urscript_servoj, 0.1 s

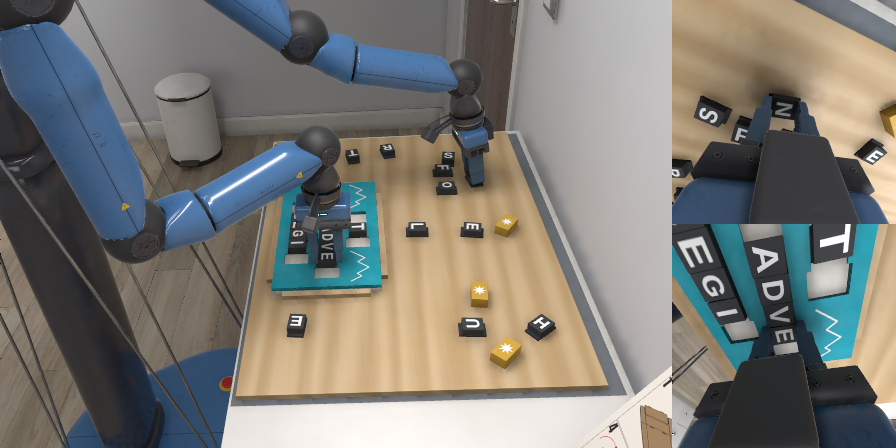R joints -34 0 100 0 -100 -56, 376 -17 823, 0 -1 -100, 100 -1 0, 33. L joints 2 41 37 -1 -68 8, 687 241 820, 17 3 -99, 17 -99 0, 33. Torso joints 728. Base. Camera 443 -947 1590, -4 80 -60, 100 1 -6
servoj([-0.5956, 0.0039, 1.7370, -0.0057, -1.7448, -0.9696]) # right
rq_move(166) # right
servoj([0.0330, 0.7205, 0.6373, -0.0235, -1.1860, 0.1430]) # left
rq_move(165) # left
set_torso([0.728])
set_base([0.000, 0.000, 0.0000])

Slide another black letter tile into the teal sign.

servoj([-0.6000, 0.0090, 1.7306, -0.0015, -1.7416, -0.9653]) # right
rq_move(122) # right
servoj([0.0299, 0.6779, 0.7700, -0.0194, -1.2765, 0.1214]) # left
rq_move(190) # left
set_base([0.000, 0.000, -0.0002])
